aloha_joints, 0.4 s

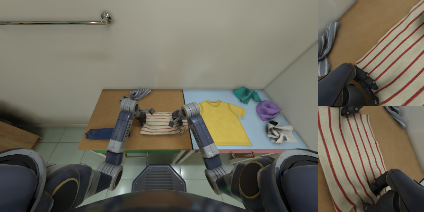R joints 32 12 -51 101 7 -88 -15, 419 -132 804, -18 -28 -94, 80 51 -31, 8, tips 15 35 124, 24 56 125, 6 59 125, -10 40 61, -21 40 55. L joints -5 13 -9 97 3 -93 7, 421 109 802, -37 1 -93, -92 15 37, 8, tips 15 -35 124, 24 -58 126, 7 -57 125, -10 -41 61, -22 -40 55. Torso joints 597. Base. Head 0 54. Camera 105 0 1448, 58 0 -81, 0 -100 0
[-0.084, 0.218, -0.159, 1.687, 0.053, -1.632, 0.124, 0.08, 0.015, -0.035, 0.124, 0.024, -0.058, 0.126, 0.007, -0.057, 0.125, -0.010, -0.041, 0.061, -0.022, -0.040, 0.055, 0.552, 0.212, -0.884, 1.769, 0.125, -1.544, -0.264, 0.08, 0.015, 0.035, 0.124, 0.024, 0.056, 0.125, 0.006, 0.059, 0.125, -0.010, 0.040, 0.061, -0.021, 0.040, 0.055, 0.597, 0.000, 0.000, 0.000, 0.002, 0.951]

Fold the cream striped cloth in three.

[-0.084, 0.219, -0.160, 1.688, 0.053, -1.632, 0.124, 0.22, 0.015, -0.029, 0.125, 0.024, -0.064, 0.125, 0.006, -0.065, 0.126, -0.010, -0.040, 0.066, -0.021, -0.040, 0.059, 0.552, 0.212, -0.884, 1.769, 0.125, -1.544, -0.264, 0.22, 0.015, 0.029, 0.124, 0.024, 0.065, 0.125, 0.006, 0.065, 0.125, -0.010, 0.040, 0.066, -0.021, 0.040, 0.058, 0.597, 0.000, 0.000, 0.000, -0.001, 0.951]
